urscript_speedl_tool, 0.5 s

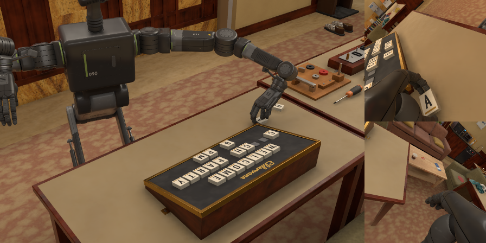R -569 779 1232, 0 100 0, 22 0 -97, 96, tips 15 -12 123, 21 106 124, 4 106 125, -13 107 122, -28 104 102. L 326 978 1495, 0 100 0, 82 0 58, 50, tips 15 -12 125, 24 -77 126, 7 -78 126, -10 -40 66, -21 -39 59. Base. Camera 996, 0 55 83, 100 0 0

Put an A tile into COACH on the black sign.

speedl(in_tool([0.000, 0.000, 0.000, 0.00, 0.00, 0.00]), a=5) # right
rq_move(0) # right
set_thumb([0.000, 0.000, 0.000]) # right
set_index([0.000, 0.000, 0.000]) # right
set_middle([0.000, 0.000, 0.000]) # right
set_ring([0.000, 0.000, 0.000]) # right
set_little([0.000, 0.000, 0.000]) # right
speedl(in_tool([0.000, -0.001, 0.002, 0.00, 0.00, 0.00]), a=5) # left
rq_move(184) # left
set_thumb([0.002, -0.037, -0.006]) # left
set_index([-0.002, 0.020, -0.003]) # left
set_middle([-0.001, 0.021, -0.004]) # left
set_ring([0.000, 0.000, -0.004]) # left
set_little([0.001, -0.001, -0.005]) # left
set_base([0.000, 0.000, 0.000])
